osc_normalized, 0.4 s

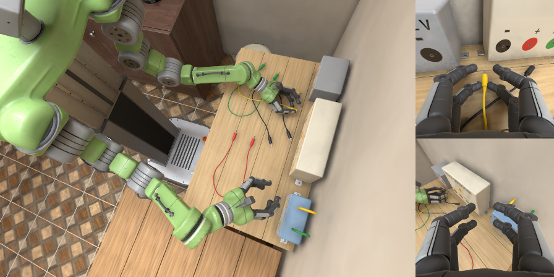R 642 -146 1112, 58 58 -58, 71 -71 0, 31, tips 18 -24 147, 18 24 146, -18 24 146, -18 -24 146. L 639 238 876, 87 -15 -47, -17 -99 0, 27, tips 18 21 146, 18 -21 146, -18 -12 145, -18 12 145. Base. Camera 629 -198 1847, -28 20 -94, 92 34 -20

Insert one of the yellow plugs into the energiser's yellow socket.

[0.000, 0.000, 0.000, 0.000, 0.000, 0.000, 0.49, 0.000, 0.000, 0.000, 0.000, 0.000, 0.000, 0.000, 0.000, 0.000, 0.000, 0.000, 0.000, 0.005, -0.134, 0.198, 0.000, 0.003, 0.021, 0.58, 0.000, 0.000, 0.000, 0.000, 0.000, 0.000, 0.000, 0.000, 0.000, 0.000, 0.000, 0.000, 0.000, 0.000, 0.000]
